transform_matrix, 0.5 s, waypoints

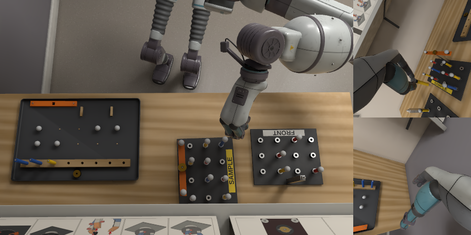R 734 -474 316, 0 0 -100, 98 -20 0, 119, tips 21 -14 152, 30 130 154, 6 130 155. L 605 348 289, 21 36 -91, -96 25 -12, 2, tips 19 -42 153, 24 -75 155, 9 -56 78. Camera 854 236 1154, -26 -7 -96, -29 96 0
right matrix: 0.201 0.980 0.003 0.734 0.980 -0.201 0.000 -0.474 0.000 0.003 -1.000 0.316; gripper: 0.119; thumb: 0.021 -0.014 0.152; index: 0.030 0.130 0.154; middle: 0.006 0.130 0.155
left matrix: -0.189 -0.960 0.207 0.605 -0.897 0.255 0.361 0.348 -0.399 -0.118 -0.909 0.289; gripper: 0.002; thumb: 0.019 -0.042 0.153; index: 0.024 -0.075 0.155; middle: 0.009 -0.056 0.078

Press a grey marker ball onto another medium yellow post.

right matrix: 0.201 0.980 0.003 0.734 0.980 -0.201 -0.001 -0.474 -0.001 0.003 -1.000 0.316
left matrix: -0.125 -0.974 0.189 0.531 -0.909 0.189 0.371 0.531 -0.397 -0.125 -0.909 0.254; gripper: 0.000; thumb: 0.022 -0.054 0.149; index: 0.026 -0.063 0.151
